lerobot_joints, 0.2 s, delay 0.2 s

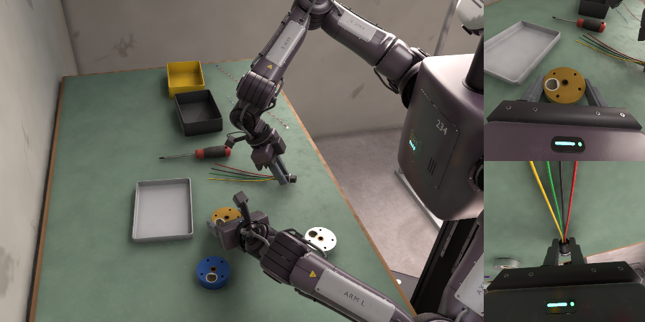R joints -59 145 48 102 -66 49 -6, 400 -168 27, -46 20 -86, -41 -91 0, 19. L joints 46 32 -48 92 -52 -2 -130, 569 -38 25, 27 -83 -49, -95 -31 0, 72. Torso joints 600. Camera 667 704 815, -14 -76 -63, -99 16 1
{"right_j1.pos": -59.3, "right_j2.pos": 144.6, "right_j3.pos": 47.7, "right_j4.pos": 101.6, "right_j5.pos": -65.7, "right_j6.pos": 49.5, "right_j7.pos": -6.3, "right_grip.pos": 17, "left_j1.pos": 46.3, "left_j2.pos": 32.1, "left_j3.pos": -47.6, "left_j4.pos": 91.9, "left_j5.pos": -51.9, "left_j6.pos": -1.6, "left_j7.pos": -130.3, "left_grip.pos": 65, "t1.pos": 599.8}

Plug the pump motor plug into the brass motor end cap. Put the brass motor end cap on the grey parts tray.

{"right_j1.pos": -54.2, "right_j2.pos": 144.5, "right_j3.pos": 49.3, "right_j4.pos": 101.8, "right_j5.pos": -70.9, "right_j6.pos": 54.0, "right_j7.pos": -7.9, "right_grip.pos": 0, "left_j1.pos": 50.3, "left_j2.pos": 32.5, "left_j3.pos": -45.6, "left_j4.pos": 94.8, "left_j5.pos": -55.9, "left_j6.pos": -2.0, "left_j7.pos": -124.7, "left_grip.pos": 56, "t1.pos": 599.8}
